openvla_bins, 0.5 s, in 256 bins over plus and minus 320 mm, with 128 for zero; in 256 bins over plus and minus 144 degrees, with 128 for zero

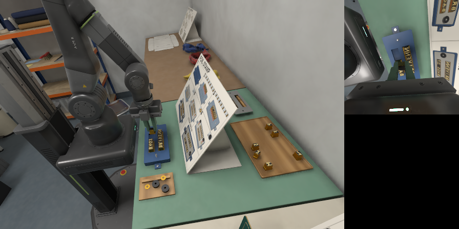R -82 54 683, 14 77 62, 99 -6 -14, 17. Base. Camera 541, -14 -77 -62

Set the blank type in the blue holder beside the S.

123 132 133 127 123 124 0 128 128 128
